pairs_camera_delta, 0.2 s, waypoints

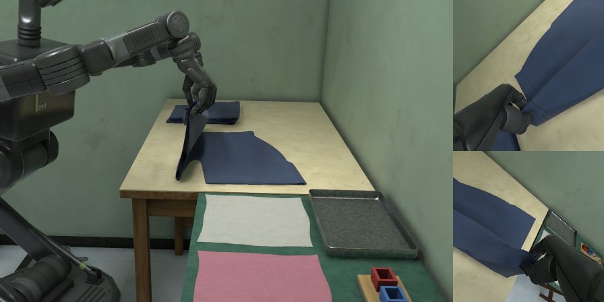R -92 -116 1355, -28 90 33, 96 27 7, 0, tips 18 48 120, 16 62 126, 4 56 125, -13 52 122, -27 53 109. L -96 -156 1786, -31 89 33, -95 -30 -9, 0, tips 18 -45 121, 17 -61 126, 4 -57 126, -12 -51 122, -28 -54 109. Base. Camera 559, 2 -94 -34

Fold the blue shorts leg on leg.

R: position x=+18 y=+0 z=+1 rotation rx=+0.0 ry=-0.1 rz=+0.3 thumb thumb_x=+2 thumb_y=+22 thumb_z=-12 index index_x=+4 index_y=-24 index_z=-10 middle middle_x=+1 middle_y=-9 middle_z=-5 ring ring_x=+0 ring_y=+1 ring_z=+0 little little_x=+0 little_y=+0 little_z=+0 | L: position x=+10 y=+0 z=+0 rotation rx=+0.0 ry=+0.0 rz=+0.1 thumb thumb_x=+2 thumb_y=-25 thumb_z=-13 index index_x=+3 index_y=+23 index_z=-9 middle middle_x=+0 middle_y=+11 middle_z=-5 ring ring_x=+0 ring_y=+0 ring_z=+0 little little_x=+0 little_y=+0 little_z=+0
